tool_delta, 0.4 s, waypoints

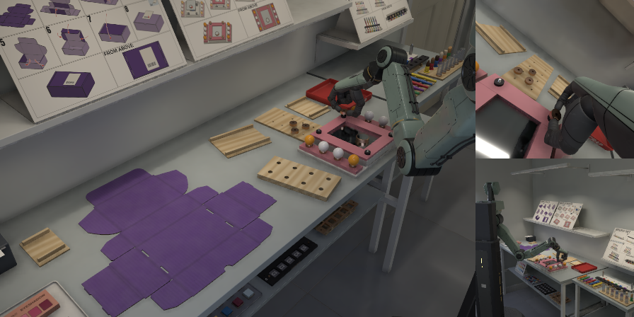R 348 771 1380, -1 100 1, -70 -2 71, 11, tips 22 35 129, 23 76 131, 8 54 75, -13 52 67. Base. Camera 1623, -1 57 82, 100 2 0

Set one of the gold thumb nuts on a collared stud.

R501500503500500500489t500504499i501496498m500500500r500500500 B500500500
